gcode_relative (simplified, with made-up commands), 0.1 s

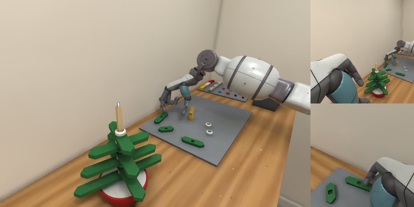R 929 -283 51, -21 32 -92, 94 34 -10, 42, tips 22 15 149, 21 101 150, 9 54 92. L 585 302 323, 6 -48 -87, -91 32 -25, 19, tips 22 -30 153, 23 -85 154, 9 -55 93. Base. Camera 463 260 426, 66 -61 -43, -67 -74 2

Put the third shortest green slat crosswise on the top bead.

T1 G91 G1 X-1.4 Y5.9 Z-2.2 A0.2 B-0.3 C-0.2 S42.2
